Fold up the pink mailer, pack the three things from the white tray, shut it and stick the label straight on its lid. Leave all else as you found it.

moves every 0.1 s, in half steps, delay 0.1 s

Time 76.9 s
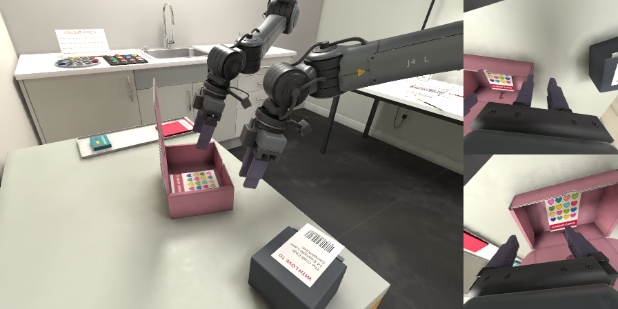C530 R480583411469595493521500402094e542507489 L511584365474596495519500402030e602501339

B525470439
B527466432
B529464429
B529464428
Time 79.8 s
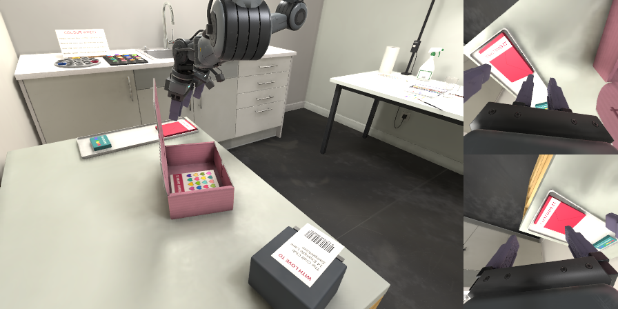C530 R464583488469595510470500405094e557507524 L454584453475597503493502400030e503509374

L488498505e483500504
hold
hold
L500500500
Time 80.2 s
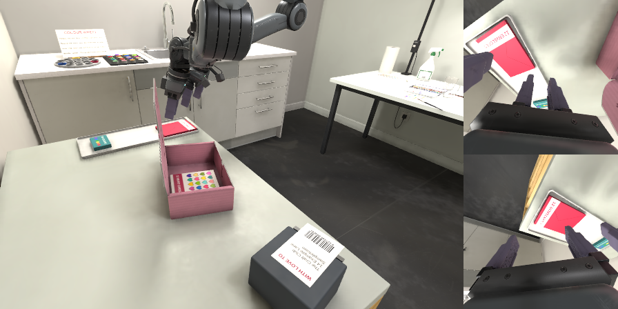C530 R464583488470595510470500405094e557507524 L451584454473596501498500400030e498510375

hold
R511498509501500502500 L479500497500494500540
R531494531502502506500 L434502487500484500540
R552492553502502509500 L402502483500476500540
R566490562502502509500 L391506479500472500540
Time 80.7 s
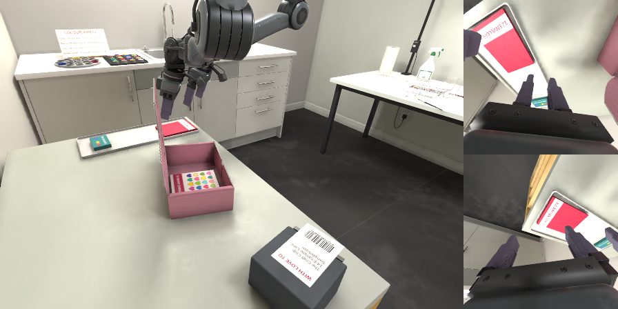C530 R467582491468594511469500405094e560505527 L445584453473596499504500400030e498510378

R568490563502502509500 L391508479500472500540
R566490562503502510500 L393512478500474500540
R560490559505502509500 L393514478500474500536
R550492550505502509500 L394516479500472500500
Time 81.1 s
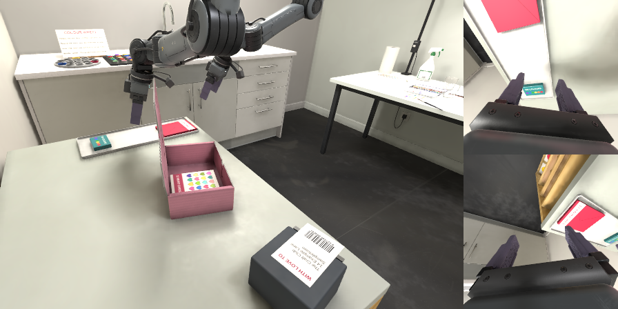C530 R482580505461591513468500405094e575496538 L420587448475597494525500403071e492510389

R534494534502502509500 L391520479500472500500
R516496516 L395526478500474500500
L415536483500474500500
R499500498 L447550487498472501500
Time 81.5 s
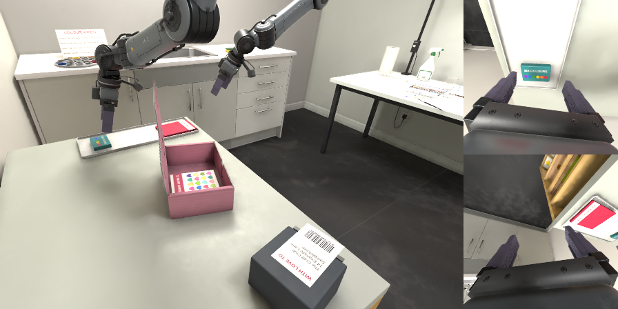C530 R490578513457589515467500406094e582489545 L397592443477597489544500410093e478506402

L479548494498478501500
L496526498500490500500
hold
hold
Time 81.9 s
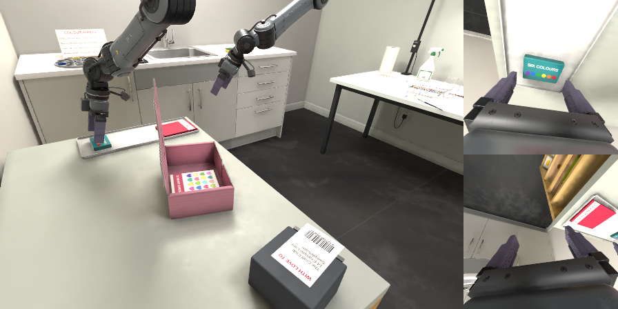C530 R490578513457589515467500406094e582489545 L390600442479597485558500418093e466499412

hold
hold
hold
L502500499
hold
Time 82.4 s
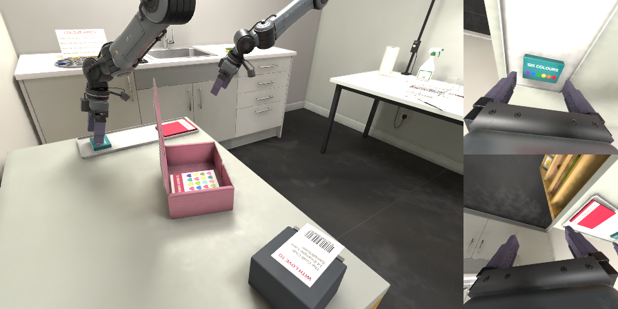C530 R490578513457589515467500406094e582489545 L390600442479597485558500418093e466499412

hold
hold
L500510500501502502500
L498520501501504502500
L498520501
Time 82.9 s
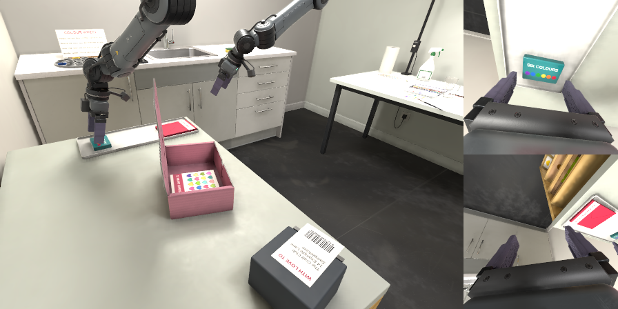C530 R490578513457589515467500406094e582489545 L390601442479597485557500418093e466499412

L498516501
L501520502
L500522500
L498512501
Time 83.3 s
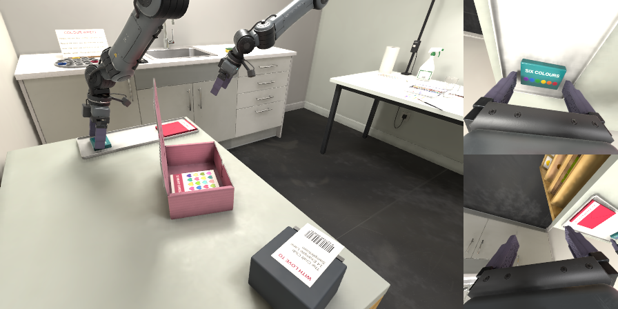C530 R490578513457589515467500406094e582489545 L390606442478597486556500417093e462495415

hold
hold
L500500500500500500482
L500500500
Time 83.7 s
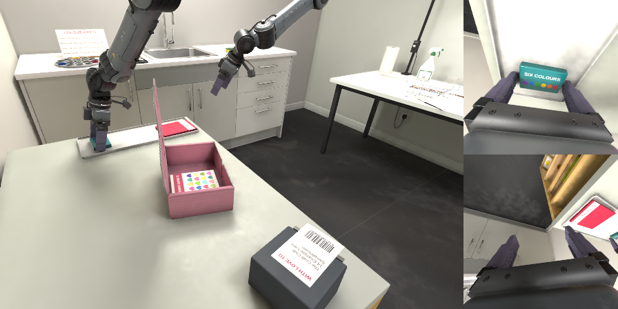C530 R490578513457589515467500406094e582489545 L390607442478597486556500417093e459493417

hold
hold
hold
hold
L500496500
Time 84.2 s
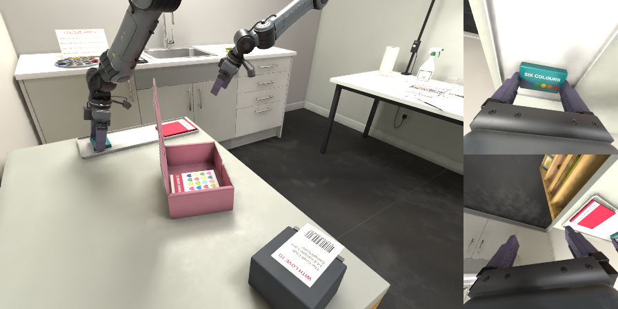C530 R490578513457589515467500406094e582489545 L390607442478597486556501417079e459493417

L504480502500500500495
L508462501
L513454500
L529450504e562534477
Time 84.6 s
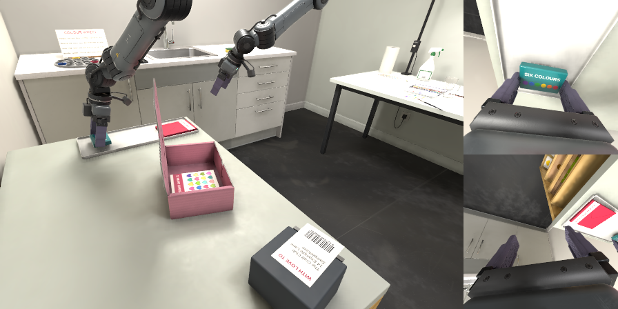C530 R490578513457589515467500406094e582489545 L391603442478597486556501417079e466498413

L562450511498502501500
L592460516498504501500
L605468516499506498500
L605472519499508498500
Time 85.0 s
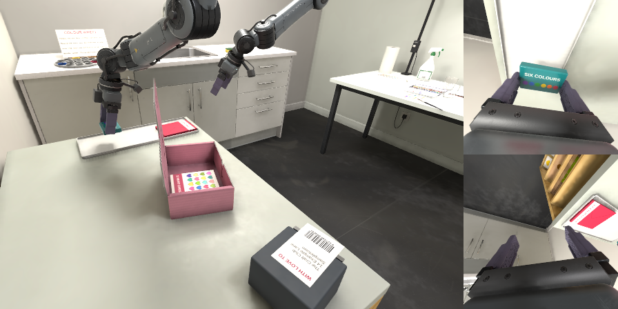C530 R490578513457589515467500406094e582489545 L403592444477596486555501416079e483506406

L603474520500508500500
L605478519500508500500
L606484518499510498500
L608490519499508498500e524504464
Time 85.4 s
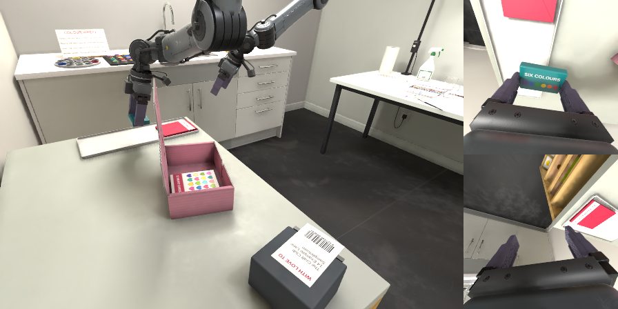C530 R490578513457589515467500406094e582489545 L426586448477597488550501413079e496510396

L606496521500508500500e521502469
L605500516500508500500
L607502512499508498500
L596502490499508498500
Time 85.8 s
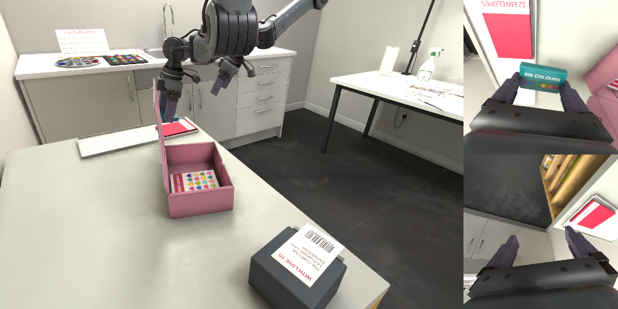C530 R490578513457589515467500406094e582489545 L450585453476597489544501410079e501510389

L579500454500508500500
L558500420500508500500
L537500401500508500500
L525500396500508500500e531476391
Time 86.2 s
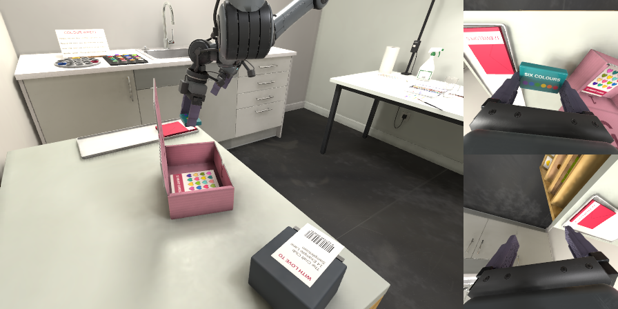C530 R490578513457589515467500406094e582489545 L468585444476597491538501408079e508510377

L522500395500508500500e534466391
L522500395500508500500e542454394
L523500394500508500500e543442399
L523500394500508500500e538436403
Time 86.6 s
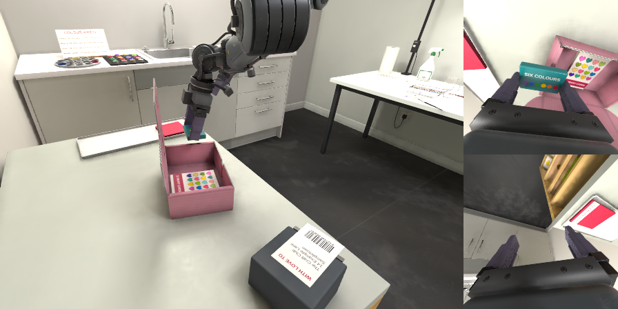C530 R490578513457589515467500406094e582489545 L474585421476597492532500405079e517502353

L522500395500508500500e533430409
L520502405500506500500e524434423
L518506422e514444442
L513506447
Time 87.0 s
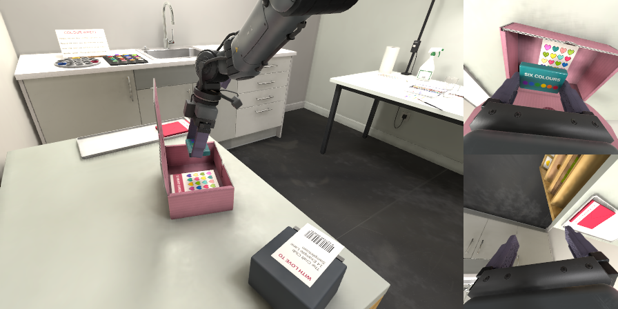C530 R490578513457589515467500406094e582489545 L479585398475597493527500404079e524487333

L505502478
hold
hold
hold
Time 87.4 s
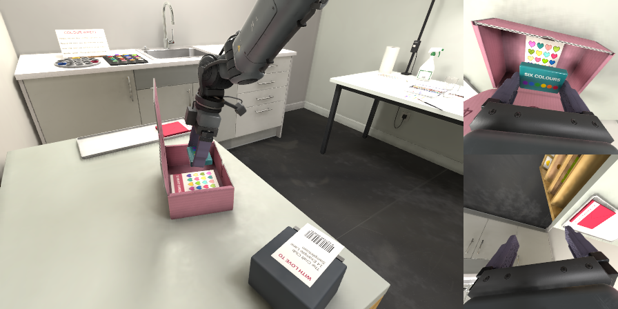C530 R490578513457589515467500406094e582489545 L480586391475597493527500404079e525482329

L490528498
L482556497500502500500
L486566499
L497566500
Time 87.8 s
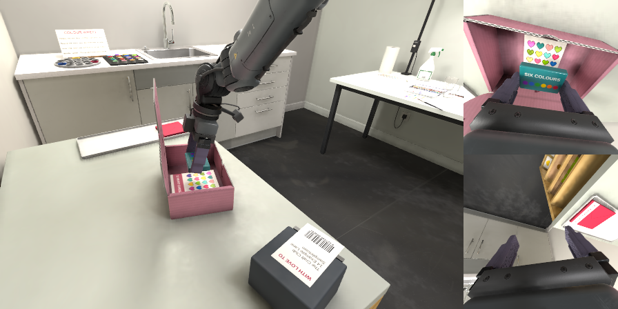C530 R490578513457589515467500406094e582489545 L478592391475597493526500403079e525485331

L501554502
L501536502500500500513
L500518500
hold
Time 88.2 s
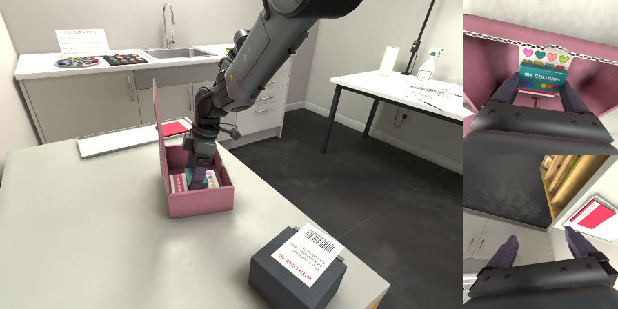C530 R490578513457589515467500406094e582489545 L478604391475597494526500403079e525490337

hold
L500500500
hold
hold
hold
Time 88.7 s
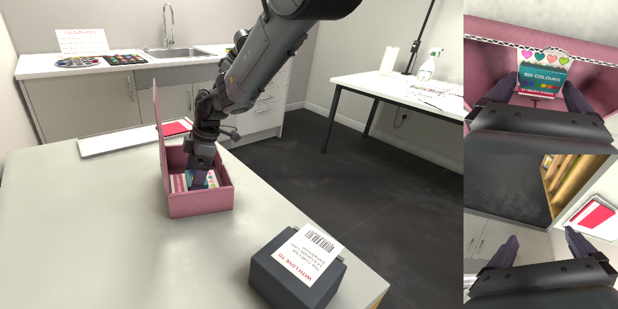C530 R490578513457589515467500406094e582489545 L478604391475597493526500403092e525491338

R492506494496506495500 L500462500500514497500e489478468
R486510486494512492500 L500424506503526495500e481458443
R478512477494514492500 L495414519502528493500e479462453
R479514478494514490460 L494422549504528492460e478484477
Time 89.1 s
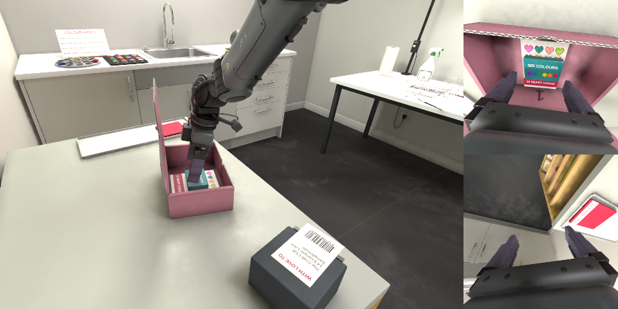C530 R487580511461591515461498408094e580491542 L478594392477597498514501401092e523486331

R475514479492514491460 L489450583504530492460
R472514476492514491460 L483480601502530490460
R474514475492514491500 L482496609502528490500
R474514475494514492460 L485500609504530492460
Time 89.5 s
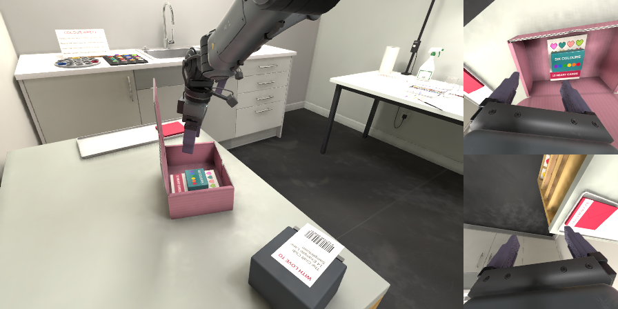C530 R482583506469594513451497413084e576498534 L475585410484599504491502400077e518489333

R474514472494514492460 L484500608504530492460
R472514473492516491460 L484500608504528492460
R474514475492516491460 L484500608504528492460
R474516472492514491466 L484502608504530492460
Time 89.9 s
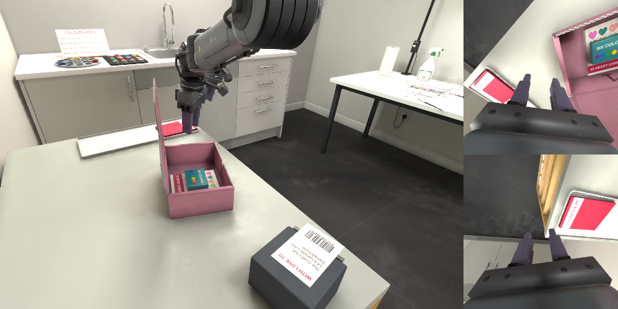C530 R476586500477597511441495419027e569504524 L471585434491599509470506405034e515501350

R474516475492514491500 L480506603504528492500
R474516475494514492500 L469508597502528493500
R475520477494514492500 L441512573502528493500
R476522478492514491500 L414516546504528492500
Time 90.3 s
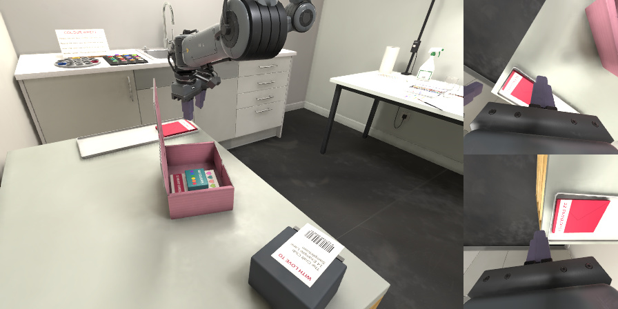C530 R470590494485598508432496427000e562508514 L465587456500599512449510414000e510509372

R482526479492514491500 L402518530502530490500
R487528485494514492500 L401518526504530492500
R492528491494514492500 L404526523504528492500
R496526493492514491500 L415538520502528493500
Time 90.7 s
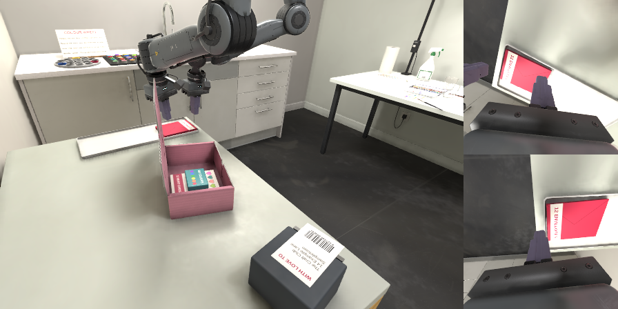C530 R467596490492600504424497435000e555510505 L444591463509599513432516428000e499510393

R500524494492514491500 L445550515502528493500
R503520497494514492500 L477556504502526493500
R504512499496508495500 L497538497502516496500
L500512497
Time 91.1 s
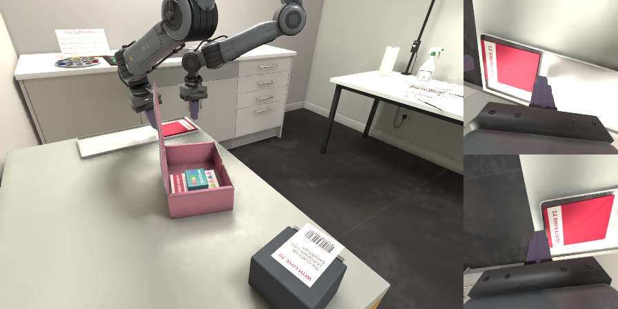C530 R467601489498600499418498443000e550510498 L433601466517598512420521443000e479506403

hold
hold
R499514498 L502516499
R497528500 L503528500
R497526500 L501524502498500501500
